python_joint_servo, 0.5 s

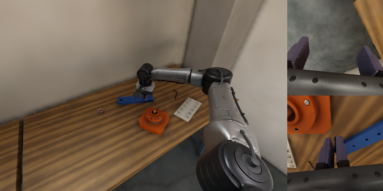R joints 105 99 -112 93 -93 83 -93, 332 -675 985, 0 -1 -100, 100 -5 1, 8. L joints 101 27 -86 97 101 -98 71, 517 82 1158, 0 0 -100, 0 -100 0, 94. Torso joints 357. Base. Head -75 40. Camera 182 -82 1516, 20 -74 -65, -97 -26 0
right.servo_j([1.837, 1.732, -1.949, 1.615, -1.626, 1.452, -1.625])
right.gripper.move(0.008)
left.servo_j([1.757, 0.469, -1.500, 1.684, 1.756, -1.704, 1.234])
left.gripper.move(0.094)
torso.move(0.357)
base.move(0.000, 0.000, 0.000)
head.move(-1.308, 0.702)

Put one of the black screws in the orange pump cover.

right.servo_j([1.863, 1.901, -1.874, 2.018, -1.666, 1.585, -1.777])
right.gripper.move(0.000)
left.servo_j([1.756, 0.469, -1.501, 1.684, 1.754, -1.703, 1.234])
